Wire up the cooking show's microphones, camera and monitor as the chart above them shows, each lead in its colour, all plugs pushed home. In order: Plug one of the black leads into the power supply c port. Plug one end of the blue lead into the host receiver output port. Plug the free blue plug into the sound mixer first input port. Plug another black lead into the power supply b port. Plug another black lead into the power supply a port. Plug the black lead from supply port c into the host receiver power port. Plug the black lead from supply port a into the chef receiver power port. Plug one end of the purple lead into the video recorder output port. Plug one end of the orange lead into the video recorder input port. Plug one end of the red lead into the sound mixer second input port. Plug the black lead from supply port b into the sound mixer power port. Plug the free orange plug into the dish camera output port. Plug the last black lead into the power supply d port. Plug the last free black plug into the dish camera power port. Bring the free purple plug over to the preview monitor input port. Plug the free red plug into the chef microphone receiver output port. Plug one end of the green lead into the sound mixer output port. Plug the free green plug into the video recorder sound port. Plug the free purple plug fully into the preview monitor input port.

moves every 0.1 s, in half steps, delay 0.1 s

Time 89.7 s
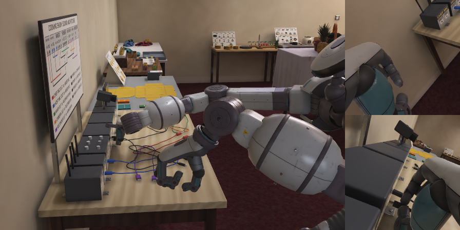C517 R434668671472590533493464593000t525543632i527568636m509556578e557614672 L507618458500600500596500471005t524461633i526423635m509446593e628604404

R497502502e496488495
R498504504e499488498
R498506504t502509496e499490498
Rt502511495i502489493e499494498
R497500500t503513494i503488492
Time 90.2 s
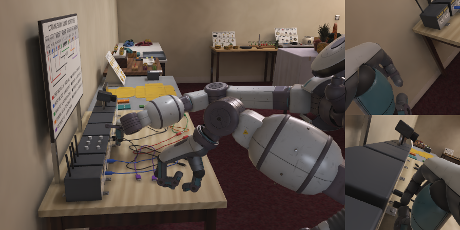C517 R434668671471590533493464593000t525543632i527568636m509556578e556611671 L507618458500600500596500471005t524461633i526423635m509446593e628604404

R496498498498504501500t503515493i503486491
R493498497498506501500t503517491i503484489
R492498496500506500500t503519490i502482488
R492498499500508500500e487490472
R492498499500508500500i504482488e486484471
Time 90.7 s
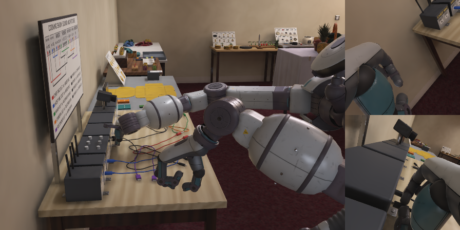C517 R433668671472590534497464593000t524543633i527568636m509556578e555611669 L507618458500600500596500471005t524461633i526423635m509446593e628604404

R490498500500508500500e489490471
R493500500500506500500e487496475
R491498501500506500500e491500477
R490498500
R488500501
